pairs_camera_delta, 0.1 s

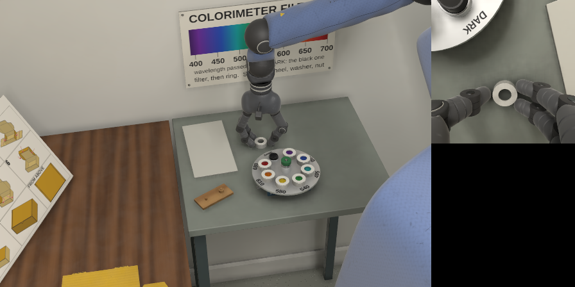R 135 -13 1885, 6 77 64, -98 -9 19, 34, tips 0 -29 176, 15 28 178, -15 28 178. Camera 1226, -5 -77 -64

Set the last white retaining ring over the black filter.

position x=+0 y=+0 z=+0 rotation rx=+0.1 ry=+0.0 rz=+0.0 grip=-2 thumb thumb_x=+0 thumb_y=+2 thumb_z=+0 index index_x=+0 index_y=-2 index_z=+0 middle middle_x=+0 middle_y=-2 middle_z=+0
